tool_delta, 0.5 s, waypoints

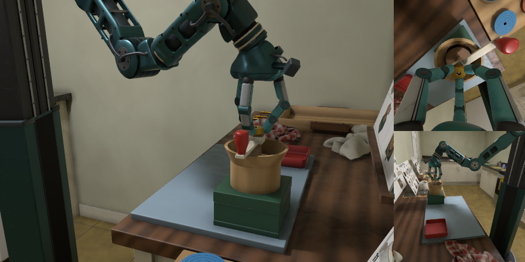R 111 169 640, 0 100 0, -100 0 3, 21, tips 0 -21 152, 16 9 151, -15 9 152. Base. Camera 380, 0 27 96, 100 2 0

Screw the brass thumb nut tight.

R501498499500501549486t500527484i470482477m531482475 B500500500
